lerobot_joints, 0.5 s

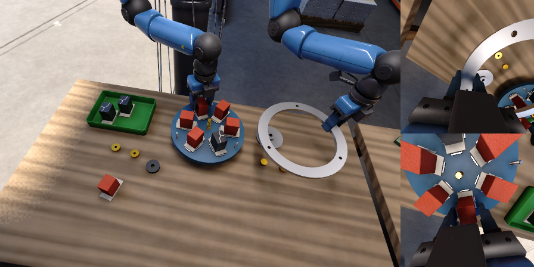R joints -43 1 101 0 -102 24, 344 32 113, 1 0 -100, 33 -94 0, 52. L joints 29 17 92 0 -109 -9, 478 436 176, 0 0 -100, 33 -94 0, 29. Torso joints 823. Base. Camera 838 -37 673, -54 9 -83, 4 100 8
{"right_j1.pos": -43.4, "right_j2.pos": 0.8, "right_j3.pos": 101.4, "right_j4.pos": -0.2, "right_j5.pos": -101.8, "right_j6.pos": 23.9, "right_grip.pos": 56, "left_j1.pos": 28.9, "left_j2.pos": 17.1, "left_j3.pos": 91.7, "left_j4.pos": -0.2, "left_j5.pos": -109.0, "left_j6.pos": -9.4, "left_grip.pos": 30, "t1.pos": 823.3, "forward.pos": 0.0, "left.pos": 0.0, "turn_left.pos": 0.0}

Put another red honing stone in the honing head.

{"right_j1.pos": -43.4, "right_j2.pos": 1.9, "right_j3.pos": 106.6, "right_j4.pos": -0.3, "right_j5.pos": -108.1, "right_j6.pos": 23.8, "right_grip.pos": 56, "left_j1.pos": 29.4, "left_j2.pos": 17.2, "left_j3.pos": 91.9, "left_j4.pos": 1.0, "left_j5.pos": -109.5, "left_j6.pos": -9.5, "left_grip.pos": 19, "t1.pos": 823.5, "forward.pos": -0.1, "left.pos": -0.1, "turn_left.pos": 0.0}
